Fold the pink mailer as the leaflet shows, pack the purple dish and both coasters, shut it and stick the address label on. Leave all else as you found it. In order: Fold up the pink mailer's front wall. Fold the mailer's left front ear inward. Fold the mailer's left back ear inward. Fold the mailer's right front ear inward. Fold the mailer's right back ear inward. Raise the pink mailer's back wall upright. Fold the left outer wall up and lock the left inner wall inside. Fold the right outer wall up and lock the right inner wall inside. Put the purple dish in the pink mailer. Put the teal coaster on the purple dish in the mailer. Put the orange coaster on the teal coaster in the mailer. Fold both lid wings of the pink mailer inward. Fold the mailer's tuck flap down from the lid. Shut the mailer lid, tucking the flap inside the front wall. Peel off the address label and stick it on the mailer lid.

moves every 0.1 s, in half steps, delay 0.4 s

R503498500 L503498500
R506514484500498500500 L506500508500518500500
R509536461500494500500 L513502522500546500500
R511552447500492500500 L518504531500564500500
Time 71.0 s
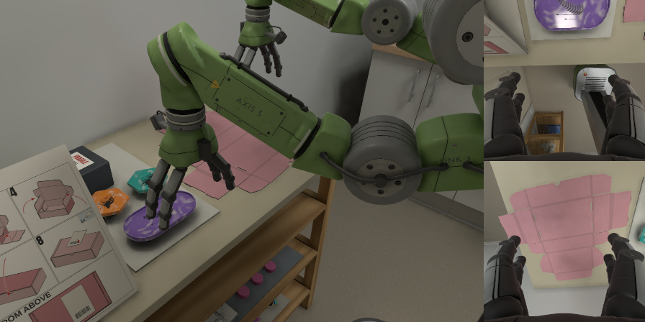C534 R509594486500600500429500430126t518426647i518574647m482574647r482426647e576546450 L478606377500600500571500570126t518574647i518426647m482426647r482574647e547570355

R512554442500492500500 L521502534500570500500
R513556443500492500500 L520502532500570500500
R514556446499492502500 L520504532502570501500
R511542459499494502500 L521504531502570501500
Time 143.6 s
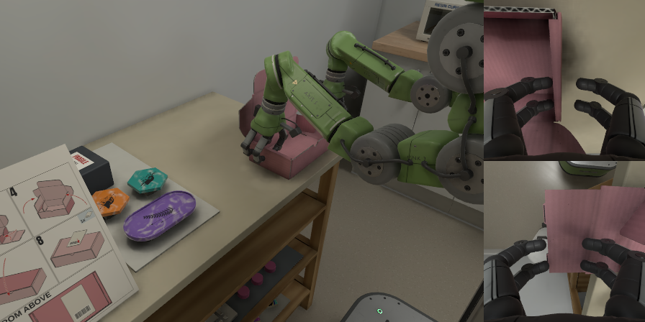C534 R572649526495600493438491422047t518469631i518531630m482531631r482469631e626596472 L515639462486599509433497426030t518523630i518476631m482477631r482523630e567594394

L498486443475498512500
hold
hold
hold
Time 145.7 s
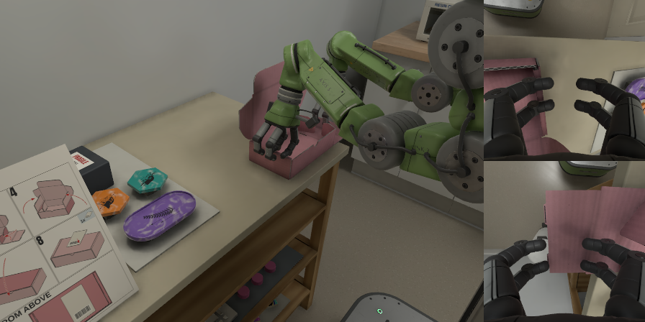C534 R572649526494600493438491422047t518469631i518531630m482531631r482469631e626596472 L520633448477594475437466430028t518523630i518479629m482479630r482523630e569588396

Li500493506m500493505
Li500491507m500492506
R497502500499502501500 Lm500491506
R510508498489504509500 Li500490507m500490506
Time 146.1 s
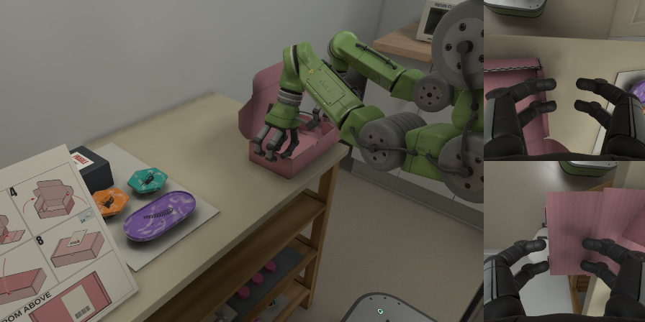C534 R573649525494600493438491422047t518469631i518531630m482531631r482469631e626596472 L520634449478595477437468429025t518523630i518482627m482482627r482523630e569589396

R518514495481508515500 Li500489508m500489506
R512516492478506518500e520508508 Li500488508
R501514490478504518500e513508509 Li500488508m500488506
R487512482482502513500e507504504 Li500487508m500488506
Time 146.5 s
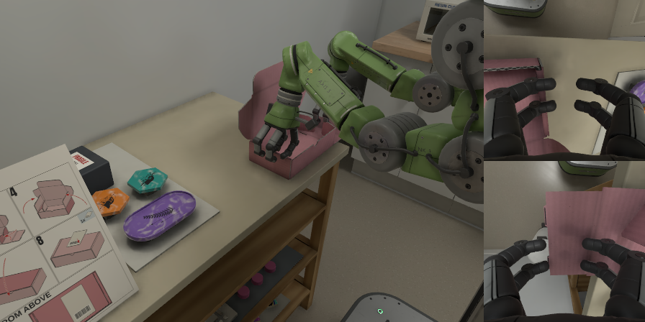C534 R573649525493599492438489423047t518469631i518531630m482531631r482469631e626596472 L520634449478595478437469429026t518523630i518481628m482481628r482523630e569589396

R477506475490500507500e501502496 Li500486508m500487506
R481496482510500493500e495502485 Li500486508m500487506
R490488493527500476500e491502475 Li500485509m500486507
R493484496536500468500e485500472 Lm500486507
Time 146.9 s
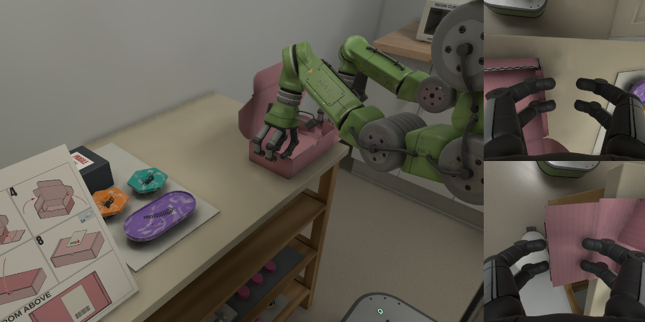C534 R575652523479595477437469429047t518469631i518531630m482531631r482469631e630597473 L520634449478595478437469429026t518523630i518480629m482480629r482523630e569589396

R491482497537500466500e482500475 Li500485508
R491482495537500466500e481498477 Li500485508m500486506
R490480493533500471500i500499500r500501500e481498479
R487488491507500493500e493496493 Lm500486505
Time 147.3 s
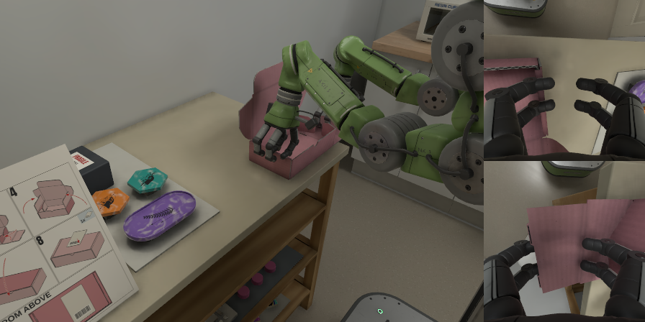C534 R573651520488598487435482426047t518469631i518531630m482531631r482469631e629598470 L520633448478595478437469429028t518523630i518479630m482479630r482523630e569589396

R485500489478500518500e507494510 Li500484507
R486502492467500529500e513494515 Lm500486505
R486502492467500529500r500502499e512496517 Lm500486505
R485502489471500525500
